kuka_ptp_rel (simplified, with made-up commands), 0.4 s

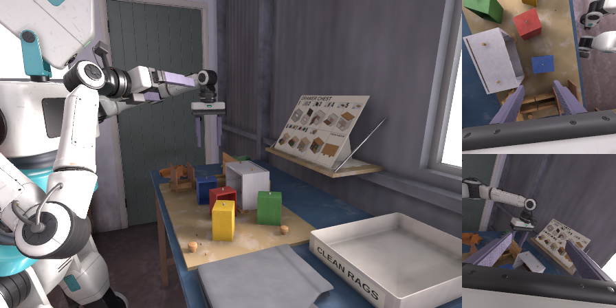R joints 55 16 -31 136 -129 69 7, 400 78 460, 45 89 -7, 86 -42 28, 128. L joints 114 62 -100 93 102 -100 140, 464 366 251, 0 -1 -100, -95 -32 0, 71. Torso joints 366. Base. Camera 616 -698 448, -6 97 -22, 100 6 0

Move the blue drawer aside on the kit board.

R: PTP_REL {A1 -0.03, A2 0.04, A3 0.03, A4 -0.02, A5 0.05, A6 -0.04, A7 -0.04}
L: PTP_REL {A1 -3.72, A2 0.25, A3 -0.56, A4 3.74, A5 -1.64, A6 4.38, A7 2.54}
L: GRIP(105.5)
